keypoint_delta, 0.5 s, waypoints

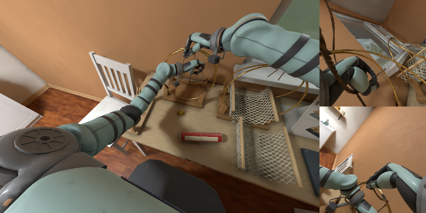R 93 255 416, -33 89 31, -51 -45 74, 0, tips 13 37 105, 19 43 106, 4 39 106. L 205 400 497, 80 58 13, -57 81 -14, 0, tips 15 -33 91, 16 -43 92, 5 -38 53. Base. Head 24 49. Camera 1353, -4 83 56, 100 5 0

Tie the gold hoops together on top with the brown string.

R499499501515513478486488520t499482499i499517500m500520499 L500500500497503499502496500t501492496i502507496m500500501 B500500499
